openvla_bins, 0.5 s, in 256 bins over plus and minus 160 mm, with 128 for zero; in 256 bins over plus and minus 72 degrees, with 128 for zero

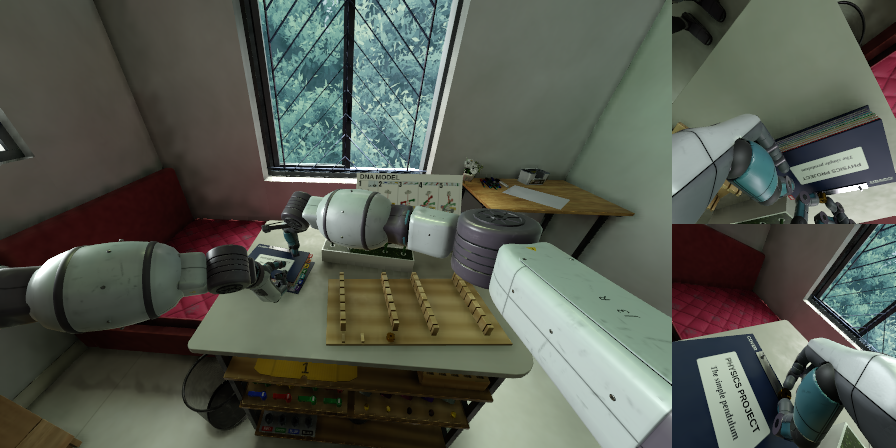R -157 98 826, 1 85 53, -34 -49 80, 6, tips 24 39 133, 26 76 136, 9 54 92. L -168 145 706, 25 -28 93, -19 -95 -24, 0, tips 22 -43 153, 24 -73 155, 9 -54 93. Base. Head 0 32. Camera 572, 0 -85 -53

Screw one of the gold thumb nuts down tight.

129 128 128 128 139 135 0 130 145 120 131 113 119 128 128 122 128 128 128 128 128 128 16 128 128 128 128 128 127 128 128 128 128 128 128 128 128
